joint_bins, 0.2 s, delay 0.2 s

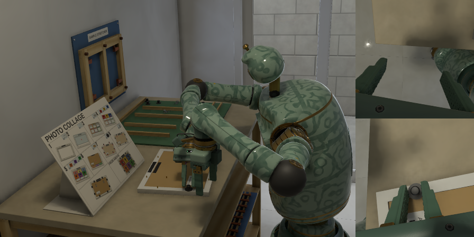R joints 120 1 -98 96 -103 55 2, 464 187 39, 8 57 -82, 99 -14 0, 21. L joints 151 79 -105 124 -120 138 -30, 401 363 131, 1 0 -100, -42 -91 0, 86. Torso joints 161. Base. Camera 384 1579 791, 7 -94 -35, -100 -5 -6

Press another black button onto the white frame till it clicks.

131 128 131 128 131 131 126 49 128 128 128 128 128 128 128 199 128 128 128 128
